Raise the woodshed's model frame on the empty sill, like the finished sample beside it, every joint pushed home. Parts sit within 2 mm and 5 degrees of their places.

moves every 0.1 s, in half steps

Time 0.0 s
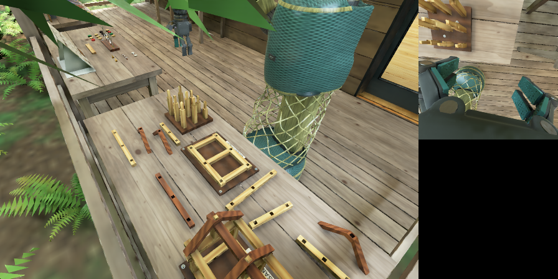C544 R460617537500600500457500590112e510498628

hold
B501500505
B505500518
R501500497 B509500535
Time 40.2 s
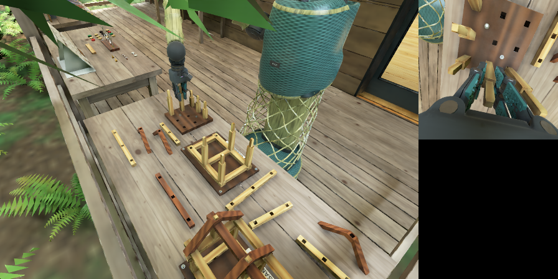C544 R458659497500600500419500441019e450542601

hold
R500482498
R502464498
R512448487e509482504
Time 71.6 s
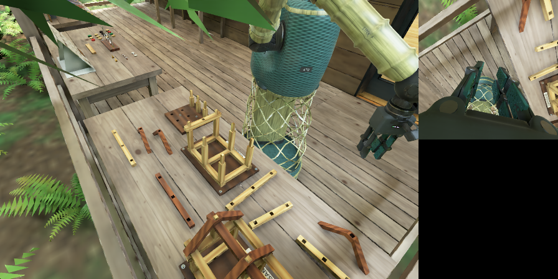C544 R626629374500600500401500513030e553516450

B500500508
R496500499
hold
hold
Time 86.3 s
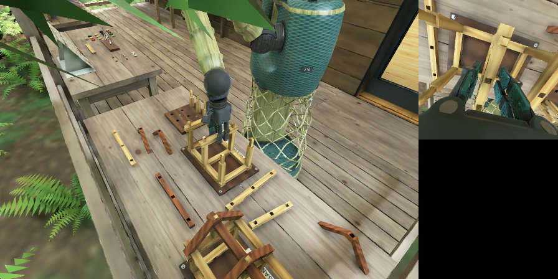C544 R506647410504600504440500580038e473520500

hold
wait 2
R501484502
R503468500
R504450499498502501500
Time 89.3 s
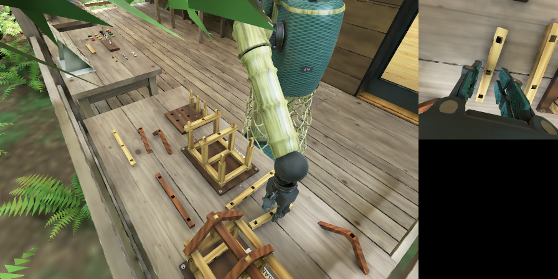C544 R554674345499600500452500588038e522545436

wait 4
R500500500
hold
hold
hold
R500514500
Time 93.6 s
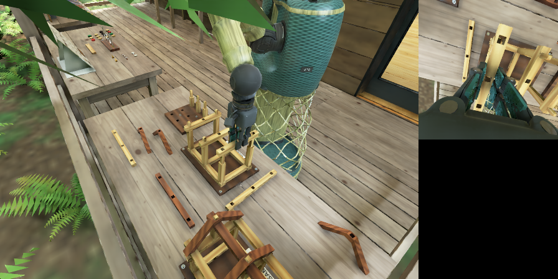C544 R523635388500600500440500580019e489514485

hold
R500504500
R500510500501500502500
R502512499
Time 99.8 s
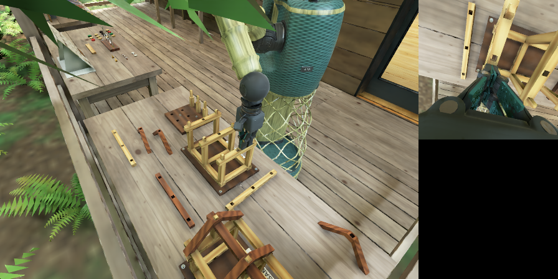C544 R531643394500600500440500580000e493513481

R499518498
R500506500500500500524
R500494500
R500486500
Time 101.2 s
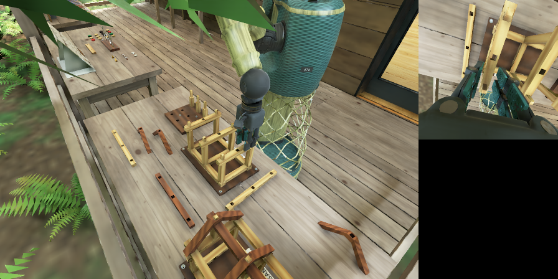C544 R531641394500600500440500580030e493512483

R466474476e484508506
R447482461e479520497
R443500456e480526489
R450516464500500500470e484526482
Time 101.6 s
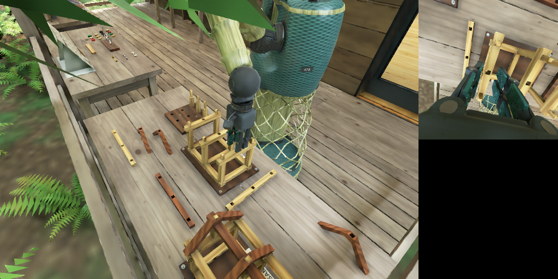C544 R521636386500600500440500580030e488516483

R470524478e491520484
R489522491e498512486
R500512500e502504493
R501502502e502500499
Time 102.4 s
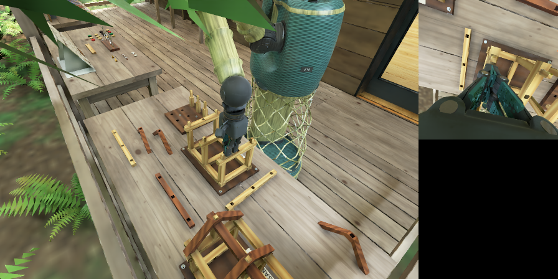C544 R516641383500600500440500580000e487519480

R499528498
R497530497
R496526498
R496528498
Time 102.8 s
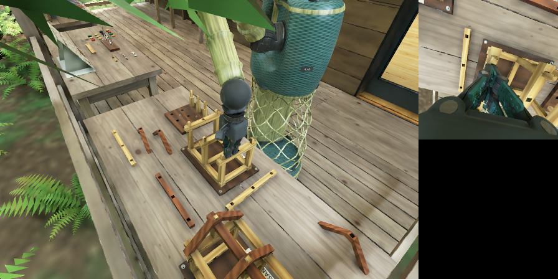C544 R516643383500600500440500580000e488520479

hold
hold
R499518498e495508497
R500506500500500500524e496502501
R500494500e500496506
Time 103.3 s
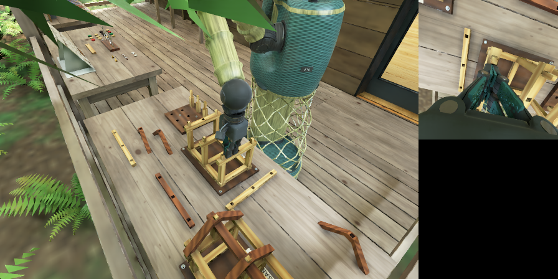C544 R516643383500600500440500580007e487519479

R501484502e499494508
R501486502e500496506
Re498498501
hold
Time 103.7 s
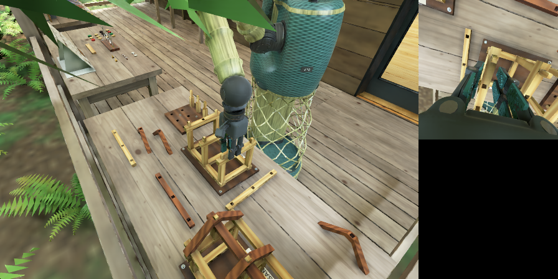C544 R516641383500600500440500580030e487519480

hold
hold
hold
R509486498
R519476491
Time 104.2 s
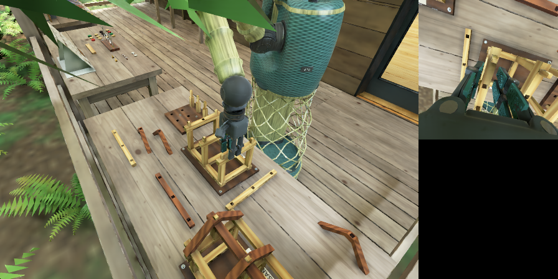C544 R517640383500600500440500580030e488518480

R545478482500498500500
R570488471e541496464
R576508465501498502500e546504452
R570532468500496500508e543512446
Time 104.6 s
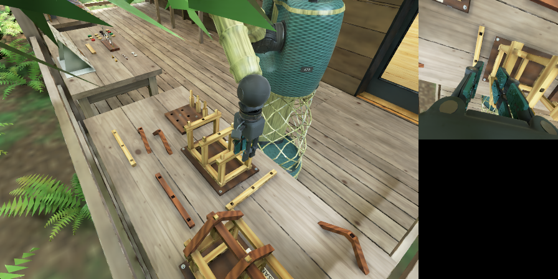C544 R529638377499600500439499580030e496517474

R556562475e538524443
R542586482500498500500e530536440
R526602488500498500500e521544442
R518606493499496498500e516546446
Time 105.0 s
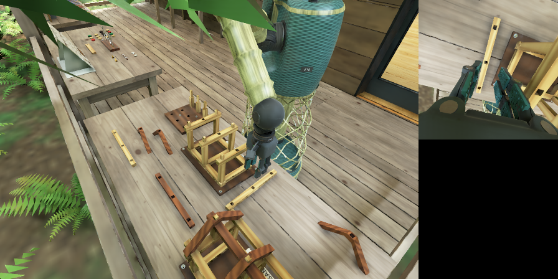C544 R538652373499600501438499578038e503524461

R511598498e513544454
R507582499497498500500e510540462
R500558500
R498536501
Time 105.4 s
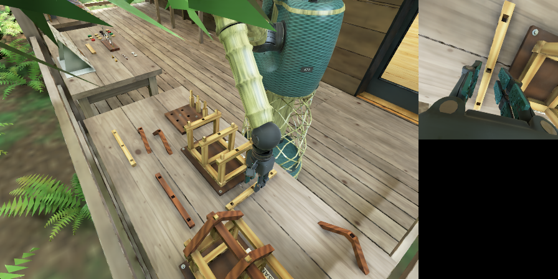C544 R540673372499600500436499577038e505532452

R498516501
R501504502500498500500
hold
R500498500500500500500
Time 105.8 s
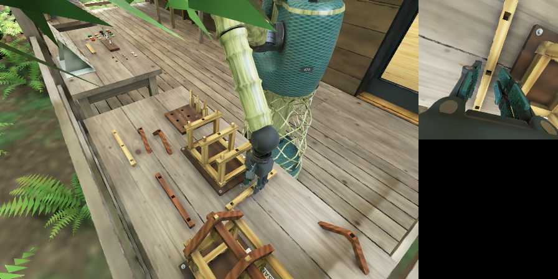C544 R540675372499600500436500576038e506534451

R500502500
R501516502
R501528502
R500532500
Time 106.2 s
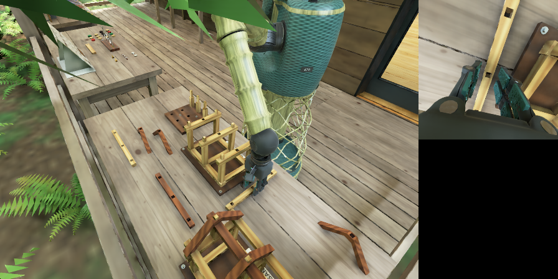C544 R540679372499600500436500577038e506535450

R500528500
R501516502
hold
hold
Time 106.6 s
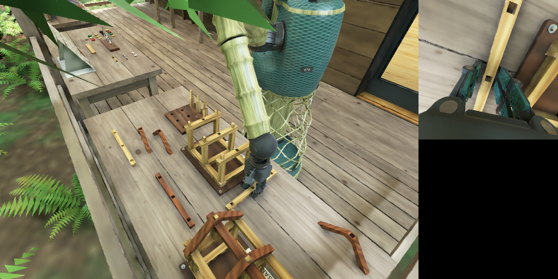C544 R540682372499600500436500577038e507537448

R500498500500500500472
hold
hold
hold
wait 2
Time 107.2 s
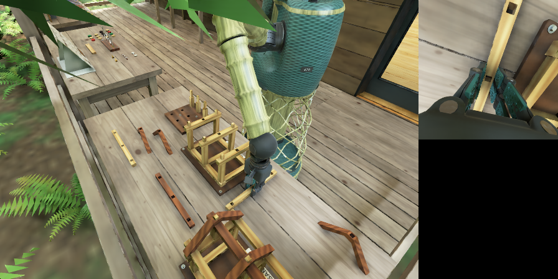C544 R540682372499600500436500577020e507537448

R501484502500496500500e491496508
R501464502500492500500e485486519
R500436500500482500500e478476530
R501414502500472500500e472468541
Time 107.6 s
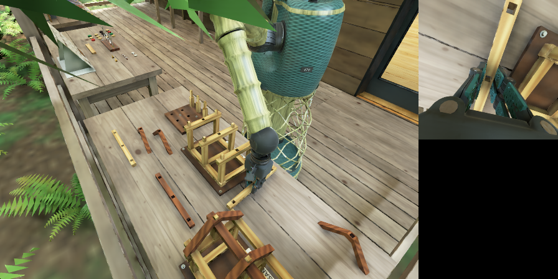C544 R540674372499600500430500572020e504534452

R503400500500466500500e469468546
R501398502500462500500e469470546
R500400500500462500500e469474543
R500400500500462500500e472476541
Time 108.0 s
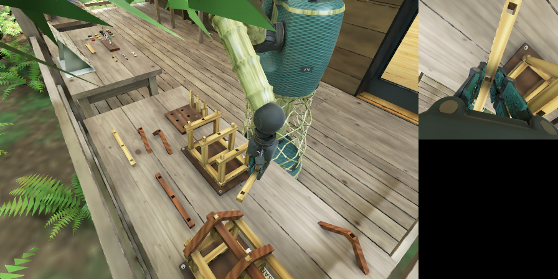C544 R540653372500600499414500550020e497527462

R497398503501464502500e473480542
R492398507501464502500
R481404514500464500500
R467410520500462500500e455490552
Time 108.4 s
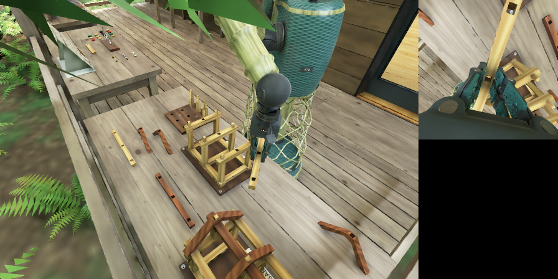C544 R538631374499600499403500525020e491523472

R447426530500462500500e442502558
R431444539501464502500e435510565
R420468546501464502500
R417484548501462502500
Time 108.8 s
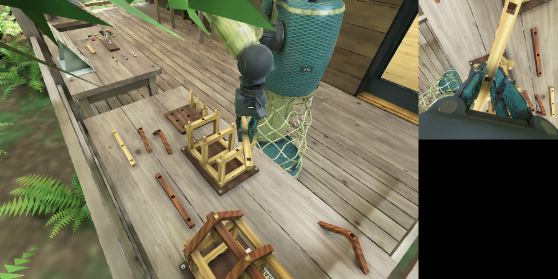C544 R524619382500600499400500497020e477524486

R414498551501462502500
R412506551501464502500e426546567
R412510551501464502500e426556567
R416514550500464500500
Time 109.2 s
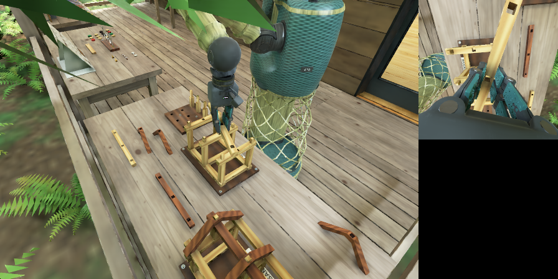C544 R508619391500600499404500472020e461534501

R428526542501468502500
R445538535501470502500
R469554519501472502500
R488562508501476502500e482536497
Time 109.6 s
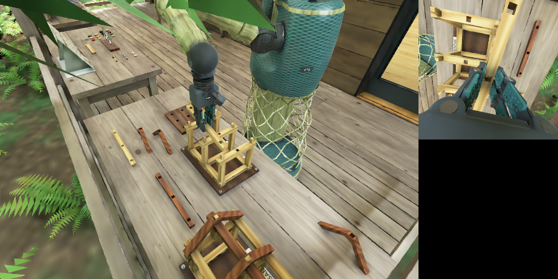C544 R493627400500600499415500447020e451545510

R498552501501484502500
R503532500500490500500
R501514502
hold
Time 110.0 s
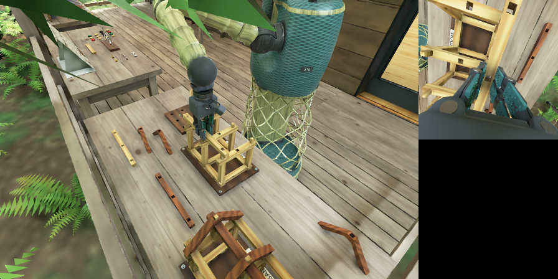C544 R493635400500600500420500440020e450548509

hold
hold
hold
R504504499
R504508499
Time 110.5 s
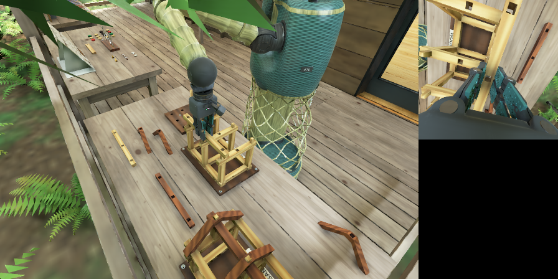C544 R493636400500600500420500440020e450548508

R503512500
R501510502
R501506502
hold
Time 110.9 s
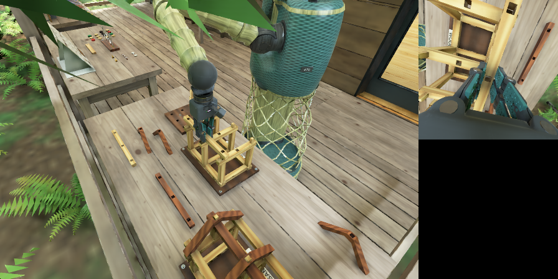C544 R493638400500600500420500440020e450549508

hold
R500514500
R500526500
R500530500e496514495
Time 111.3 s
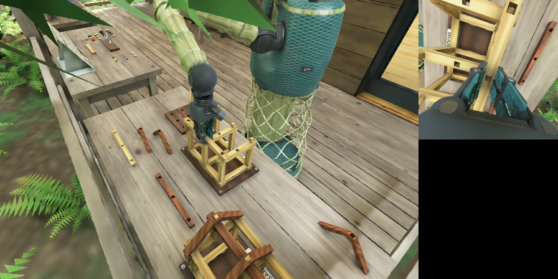C544 R493641400500600500420500440020e450549507

R500526500e496514495
R501518502
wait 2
R501510502500500500500
R501508502
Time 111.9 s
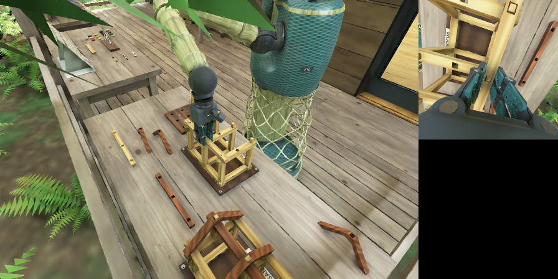C544 R493642400500600500420500440020e450550507

R501504502
R501502502500500500518
R501500502
hold
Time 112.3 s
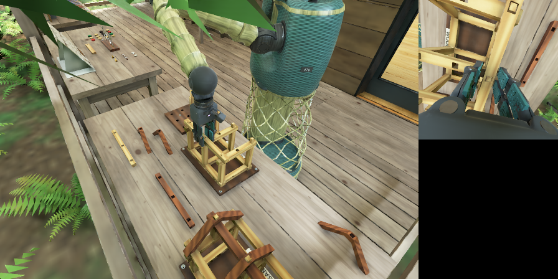C544 R493642400500600500420500440038e450550507

hold
hold
hold
R500486500
R501470502
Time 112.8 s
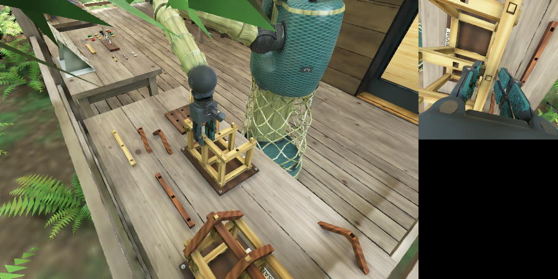C544 R493640400500600500420500440038e450550507

R503454500
R503446500e502488511
R501454502e499492511
R501470502e500494506
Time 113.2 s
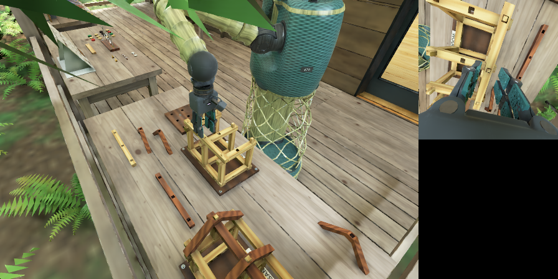C544 R493630400500600499420499440038e450547509

R500488500
hold
R503500500
hold
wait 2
